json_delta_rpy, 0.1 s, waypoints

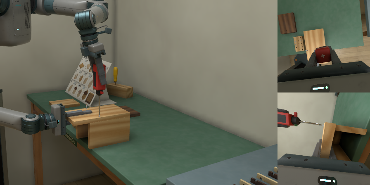R 482 -166 129, 79 61 0, 0 0 -100, 18. L 543 -209 300, 20 17 -96, 62 -79 -1, 42. Base. Camera 812 -1563 599, -8 97 -25, 100 9 3

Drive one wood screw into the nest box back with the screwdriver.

{"right": {"position": {"x": 0.0, "y": -0.2, "z": 0.6}, "rotation": {"roll": 0.7, "pitch": -0.9, "yaw": 0.4}, "grip": 0.00}, "left": {"position": {"x": 1.3, "y": 0.1, "z": -15.4}, "rotation": {"roll": -0.3, "pitch": -0.3, "yaw": -0.3}, "grip": 0.25}, "base": {"forward": 0.0, "left": -0.1, "turn_left": 0.0}}
